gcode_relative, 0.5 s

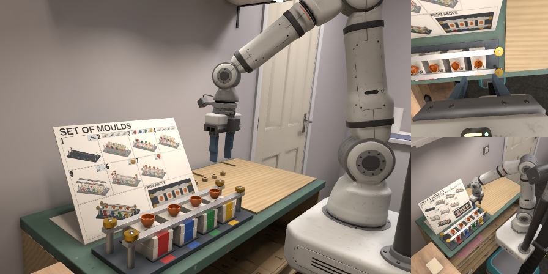R 390 173 1075, 0 0 -100, 2 -100 0, 56. Base. Camera -123 848 1286, 64 -75 -18, -75 -66 6

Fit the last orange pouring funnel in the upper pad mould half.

G91 G1 X-3.2 Y-1.2 Z17.5
